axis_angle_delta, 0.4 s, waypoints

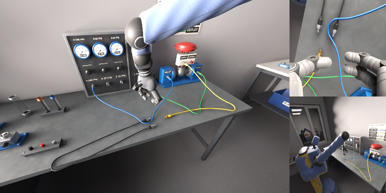R 635 -65 136, 14 -17 -97, 79 61 1, 26, tips 0 -25 158, 15 23 160, -15 23 160. Base. Head -3 36. Camera 142 -8 522, 81 -4 -59, -5 -100 0

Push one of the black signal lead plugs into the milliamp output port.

position: -4.1 3.6 -4.1; rotation: 0.00 0.03 -1.00 15.2; gripper: 2.6; thumb: 0.0 0.0 0.0; index: 0.0 0.0 0.0; middle: 0.0 0.0 -0.1
base: 0.0 0.0 0.0
head: 0.1 0.0
